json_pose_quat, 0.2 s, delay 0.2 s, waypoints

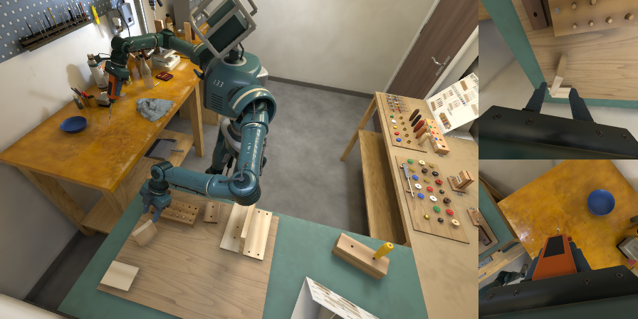R 499 -314 345, 44 13 -89, 44 -90 8, 42. L 506 293 163, 42 12 -90, -43 90 -8, 44. Base. Camera 443 821 978, -34 -58 -74, -89 45 5
{"right": {"position": [0.499, -0.314, 0.345], "rotation": [0.012, -0.945, -0.228, -0.233], "gripper": 0.042}, "left": {"position": [0.506, 0.293, 0.163], "rotation": [0.224, -0.224, 0.949, 0.013], "gripper": 0.044}, "base": [0.000, 0.000, 0.000]}

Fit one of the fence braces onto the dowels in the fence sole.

{"right": {"position": [0.498, -0.313, 0.346], "rotation": [0.013, -0.945, -0.229, -0.232], "gripper": 0.032}, "left": {"position": [0.506, 0.288, 0.147], "rotation": [0.250, -0.185, 0.949, 0.042]}}
